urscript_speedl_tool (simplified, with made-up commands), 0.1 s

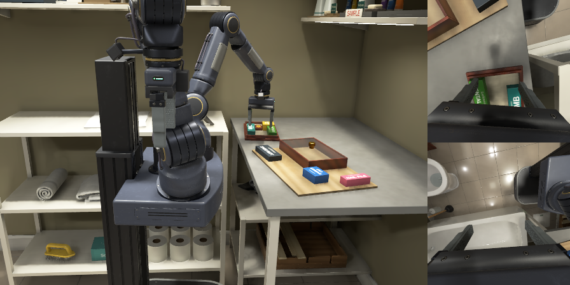R -89 202 668, 0 100 0, 3 0 100, 110. L 218 453 1623, 0 100 0, -96 0 27, 84. Base. Camera 531, 0 32 95, 100 -1 0

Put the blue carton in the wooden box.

right: speedl(in_tool([0.000, 0.000, 0.000, 0.00, 0.00, 0.00]), a=5)
right: rq_move(0)
left: speedl(in_tool([0.190, -0.139, -0.007, 0.01, -0.03, 0.45]), a=5)
left: rq_move(59)
set_base([0.000, 0.000, 0.00])
